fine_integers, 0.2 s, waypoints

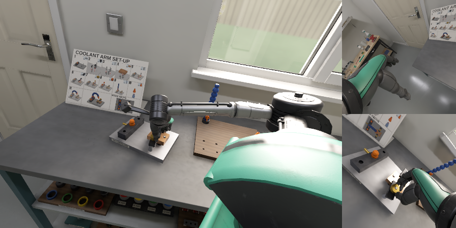R 415 -447 79, 0 -2 -100, 49 -87 2, 10, tips 10 34 123, 21 63 125, 6 53 122, -10 43 56, -22 42 51. L 553 -39 490, 0 0 -100, -100 0 0, 96, tips 15 12 123, 21 -106 124, 4 -106 125, -13 -107 122, -28 -104 102. Base. Head -53 26. Camera 133 -75 488, 45 -72 -53, -79 -60 14
41519,-44705,7928,30237,7839,-25,963,1041,3353,12266,2090,6333,12520,573,5300,12157,-1002,4261,5563,-2209,4160,5069,55304,-3934,48955,-22215,22202,-19,9600,1509,1199,12309,2107,-10568,12423,399,-10622,12529,-1253,-10688,12155,-2813,-10439,10221,0,0,0,-9318,4598

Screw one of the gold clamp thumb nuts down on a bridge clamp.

42111,-44153,8091,30865,5044,75,38,1841,6353,10866,2090,4433,11820,573,4700,11757,-1019,4280,5548,-2140,4159,5147,55541,-3832,48844,-22230,22219,-8,9600,1509,1200,12309,2107,-10568,12423,399,-10622,12529,-1253,-10688,12155,-2813,-10439,10221,-1,-7,-4,-9311,4593
